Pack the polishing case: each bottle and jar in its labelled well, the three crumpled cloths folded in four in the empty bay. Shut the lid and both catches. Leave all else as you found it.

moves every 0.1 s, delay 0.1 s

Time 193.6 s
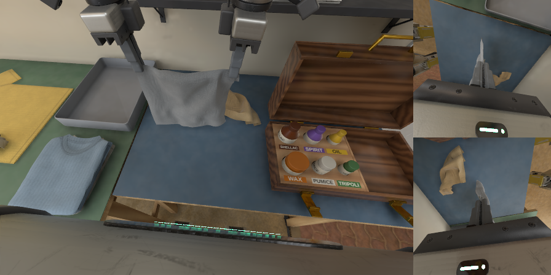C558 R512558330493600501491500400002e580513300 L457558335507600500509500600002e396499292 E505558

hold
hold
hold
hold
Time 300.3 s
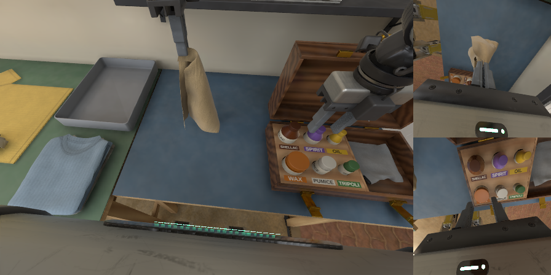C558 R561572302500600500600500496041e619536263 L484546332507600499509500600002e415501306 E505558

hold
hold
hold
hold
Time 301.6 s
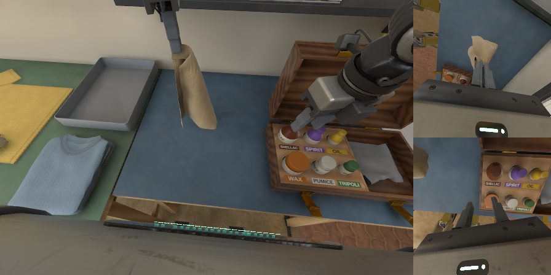C558 R551573305492599513598505521041e618538266 L481545332506600500490500599002e412501304 E505558

R476500505509485504500 L492496500500488501500
R477500505509485504500 L492497499500487501500e495494495
R477501505509485504500 L492497499500487500500
R477500504509485504500 L493496500500488500500
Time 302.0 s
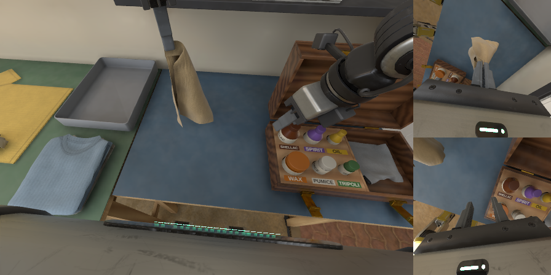C558 R540573307482595524590506544041e615540269 L477543332505600502471500596002e410499302 E505558

R476500504509485504500 L492496500500488501500
R476500505509485504500 L492497500500488501500
R476500505509485504500 L492497499499488500500
R476501504509485505500 L492496499499488500500
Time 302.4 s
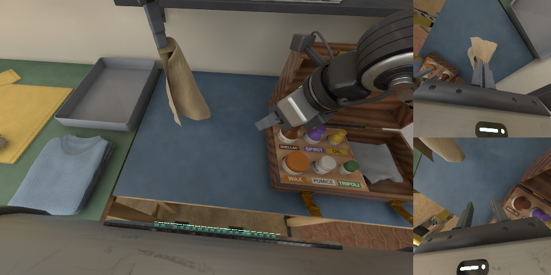C558 R530573309470590531577503564041e613543272 L474542332504600502453500589002e407498301 E505558

R475502504509487508500 L493496499500488501500
R474503505509489510500e497508498 L494497499500489501500
R473504506509490511500 L494498500500490501500
R472505507508491513500 L493498500499490500500
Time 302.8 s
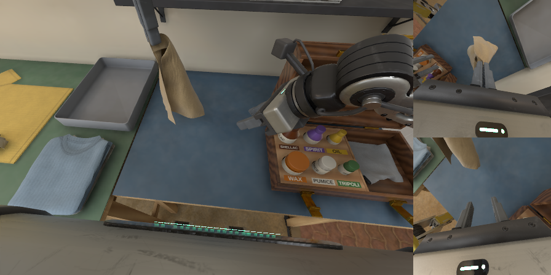C558 R518574311453581536563502578041e611547272 L471540331503600502439500579002e405497299 E505558

R472505507508491514500 L494498499499490500500
R472504506508491514500 L494498499499490501500e497495496
R473504506508491514500 L494498499499490501500
R473505506509492514500 L494497500500490500500
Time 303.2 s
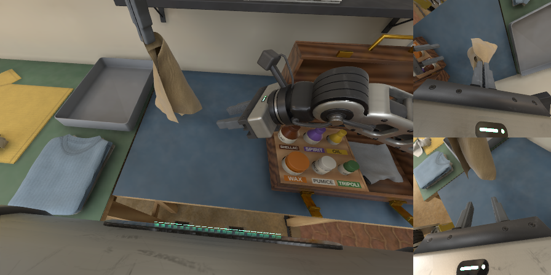C558 R506576314433565536550504586041e610554270 L468539331502600501427500569002e404496298 E505558

R472505505508492514500 L494498500500490501500
R473504505508491514500 L494498499499490501500
R476503505507492512500 L495498499499491500500
R480503504506494510500 L496498499500492500500
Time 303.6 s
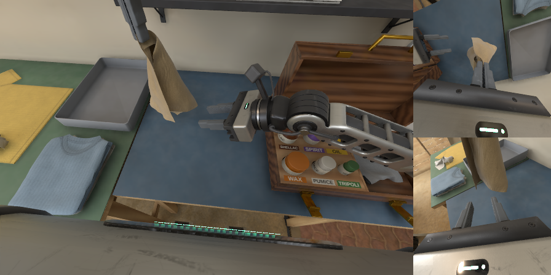C558 R494578316417545533538502592041e606562269 L465538331501600501418500557002e403495296 E505558

R486501503505496508500 L497498499500495500500
R492501502503497505500 L498499500500497500500
R496501501
hold
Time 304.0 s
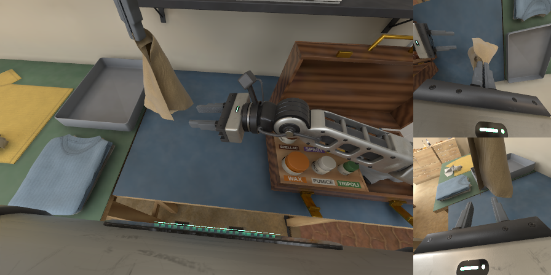C558 R488579317411534531533500595041e603565270 L464538330501600501414500551002e402495296 E505558

hold
hold
hold
hold
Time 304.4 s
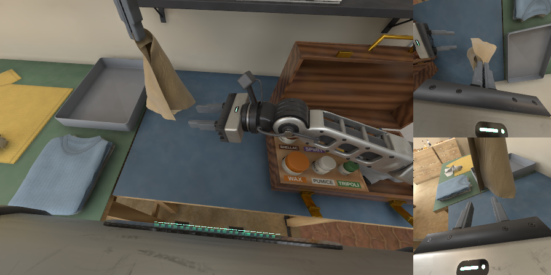C558 R488579317411534531533500595041e603565270 L464538331501600501414500551002e402495296 E505558

hold
hold
hold
hold
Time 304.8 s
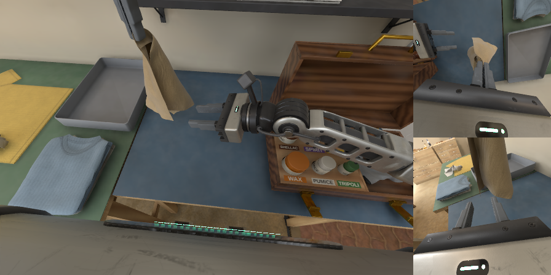C558 R488579317411534531533500595041e603565270 L464538331501600501414500551002e402495296 E505558

hold
hold
hold
hold
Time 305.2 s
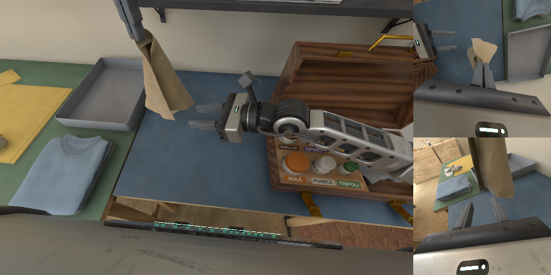C558 R488579317411534531533500595041e603565270 L464538331501600501414500551002e402495296 E505558

hold
hold
hold
hold
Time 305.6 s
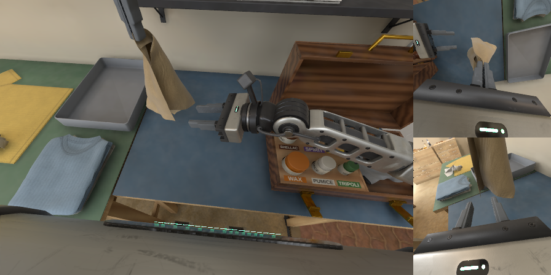C558 R488579317411535531533500595041e603565270 L464538331501600501414500551002e402495296 E505558

hold
hold
hold
hold
hold
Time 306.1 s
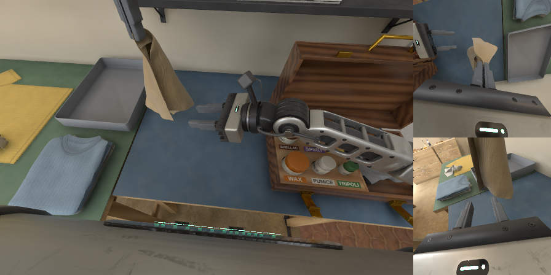C558 R488579317411534531533500595041e603565270 L464538331501600501414500551002e402495296 E505558

hold
hold
hold
hold
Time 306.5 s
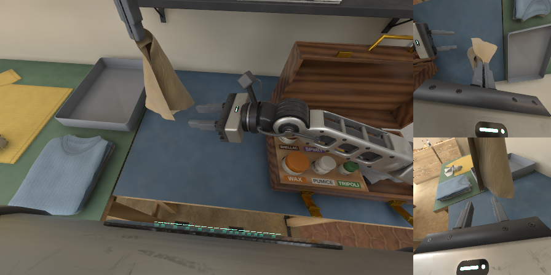C558 R488579317411534531533500595041e603565270 L464538331501600501414500551002e402495296 E505558

hold
R498500500
R495501500500499501500
R492503501
R489504502500499500497
R487505503
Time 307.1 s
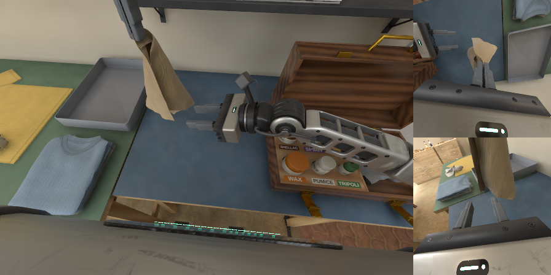C558 R486580318411534530532500595041e601566271 L464538331501600501414500551002e402495296 E505558

R487506503500499500500
R487506503500499500500
R487505503500499500497e489502509
R487506503500499500500
